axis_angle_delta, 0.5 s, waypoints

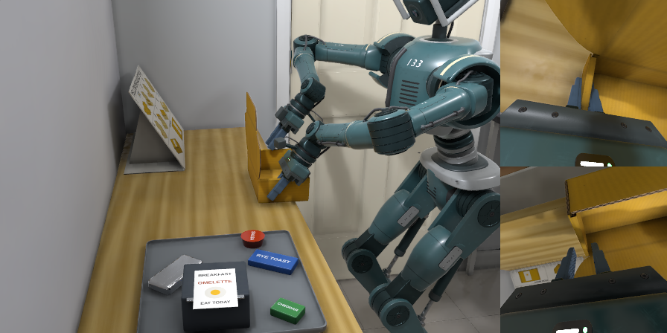R 476 -127 890, 62 0 -79, 0 100 1, 30. L 518 103 827, 62 -2 -79, -3 -100 0, 9. Base. Camera 757 1356 1425, -13 -92 -38, -99 15 -1

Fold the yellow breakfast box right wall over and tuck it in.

right position: 3.0 0.0 2.6; rotation: 0.99 0.12 -0.08 34.1; gripper: 0.0
left position: 5.1 4.6 -0.2; rotation: 0.02 -0.01 -1.00 7.3; gripper: 0.4
base: 0.0 0.0 0.0
